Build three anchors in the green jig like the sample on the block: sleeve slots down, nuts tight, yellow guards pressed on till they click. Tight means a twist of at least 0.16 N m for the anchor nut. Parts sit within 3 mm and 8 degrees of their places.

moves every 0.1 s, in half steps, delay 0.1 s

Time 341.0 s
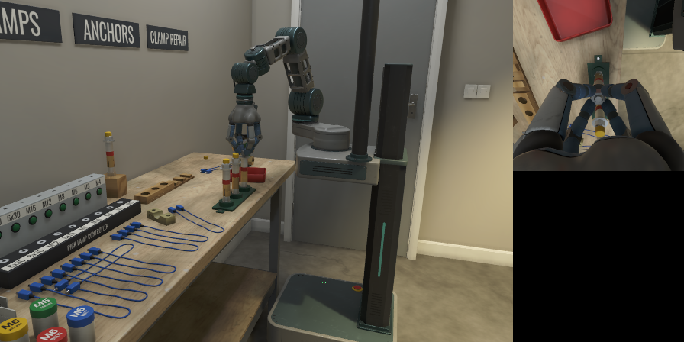C515 R491575603500600500523500403020t500481657i519500657m500520657r480500657e533481654

R500498500500614500500
R500498500499614499500
R500498500499614499500e504508501
R499498501500614500500
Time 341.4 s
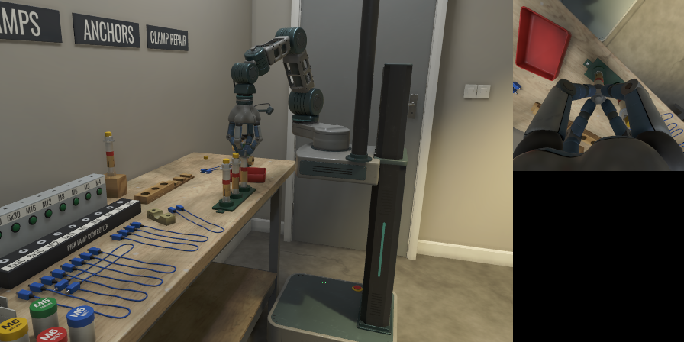C515 R491575602500600500444500417020t500481657i519500657m500520657r480500657e533482654

R500498500500614500500
R500498500500614500500
R500498500500614500500
R500498500500614500500
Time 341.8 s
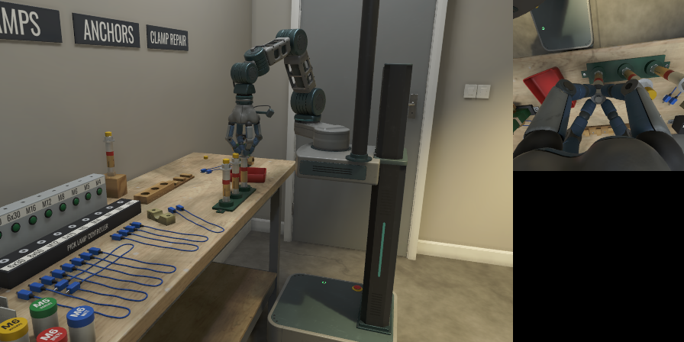C515 R491575602500600500401500485020t500481657i519500657m500520657r480500657e533483654

R500498500499614501500e507508501
R500498500499614501500
R501498501500614500500
R499500501500612500500
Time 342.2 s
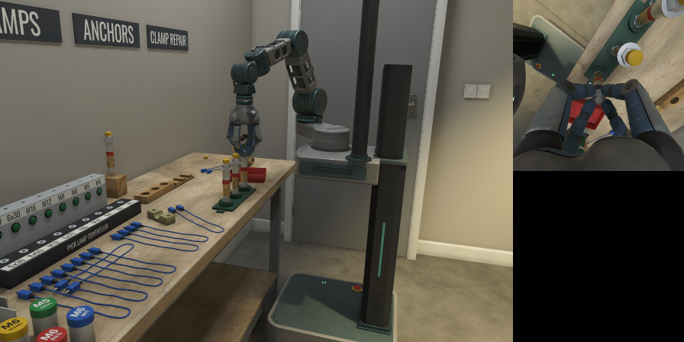C515 R491575602500600500422500562020t500481657i519500657m500520657r480500657e534484654

R500498500500612500500
R501498501500614500500
R500498500500614500500e508510500
R500498500500606500500t500507497i489500495m500489495r511500495
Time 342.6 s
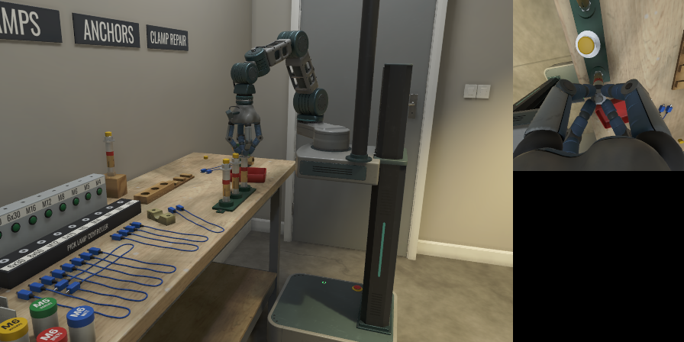C515 R491575602500600500492500600020t500481657i519500657m500520657r480500657e535485654

R501498501500568500500t500502499i496500499m500496499r504500499
R500498500499528501500t500499500i501500500m500501500r499500500
Rt500497500i503500500m500503500r497500500
Rt500496500i505500500m500505500r495500500
